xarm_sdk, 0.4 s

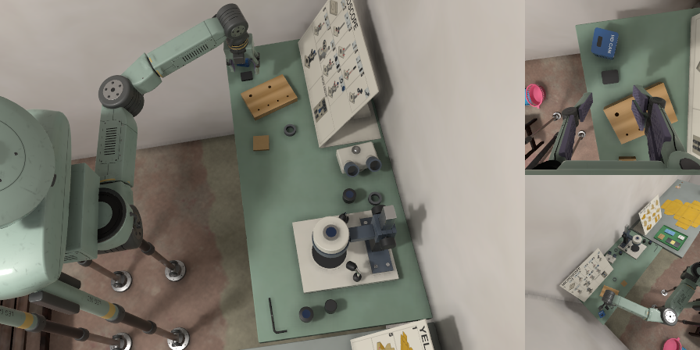R 586 538 97, 2 15 -99, 99 -12 0, 64. Base. Camera 647 -413 1295, -4 43 -90, 99 -12 -10
arm.set_servo_cartesian([585.8, 538.4, 97.0, -180.0, -8.9, 82.8])
arm.set_gripper_position(455)
base.move(0.0, 0.0, 0.0)

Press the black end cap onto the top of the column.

arm.set_servo_cartesian([580.4, 563.9, 63.9, -179.9, -8.0, 90.2])
base.move(0.0, -0.1, 0.0)
